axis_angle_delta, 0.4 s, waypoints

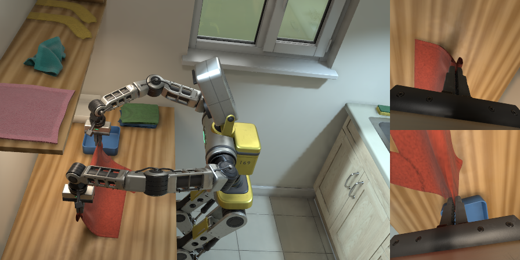R 578 -115 934, 0 0 -100, 100 -5 0, 4. L 596 271 935, 0 0 -100, 100 -4 0, 4. Base. Camera 371 1259 2226, -13 -76 -64, -99 5 14

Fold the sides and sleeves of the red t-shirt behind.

right position: 0.0 0.0 3.2; rotation: -0.87 -0.26 0.42 0.1; gripper: 0.1
left position: 0.0 0.0 3.2; rotation: 0.15 0.99 0.08 0.1; gripper: 0.2
base: 0.0 0.0 0.0
